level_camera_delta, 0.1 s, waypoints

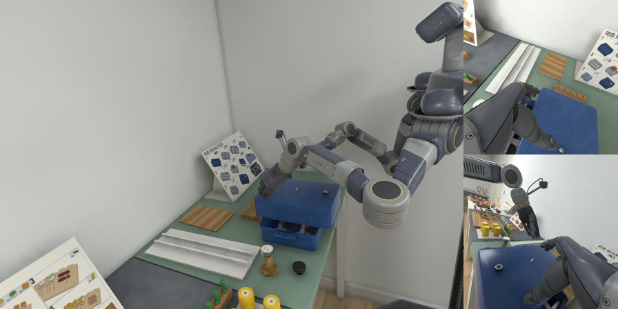R 282 467 1037, -36 83 -43, -87 -46 -17, 96, tips 15 -12 123, 24 106 124, 6 106 125, -10 40 66, -22 39 60. L 107 468 952, 19 74 65, 94 -33 10, 96, tips 15 12 123, 21 -106 124, 4 -106 125, -12 -107 122, -28 -105 102. Base. Camera 694, -4 33 94, 99 13 0

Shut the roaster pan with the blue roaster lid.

R508501481504522499499t500500501i500500500m500500500r500500500l500500500 L489500517498523500500t500499500i500502500m500500500r500500500l499499499 B500500500
